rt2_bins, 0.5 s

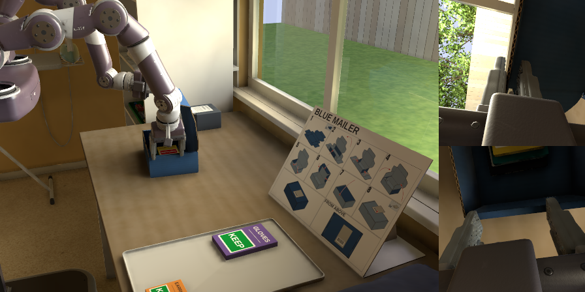R 515 -119 87, 1 38 -92, 100 -1 1, 80. L 566 87 239, 89 -43 -15, -16 1 -99, 17. Base. Camera 301 -1415 667, 26 88 -39, 96 -29 -1

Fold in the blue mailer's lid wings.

0 128 127 130 128 128 127 38 107 140 144 130 169 128 144 128 128 128
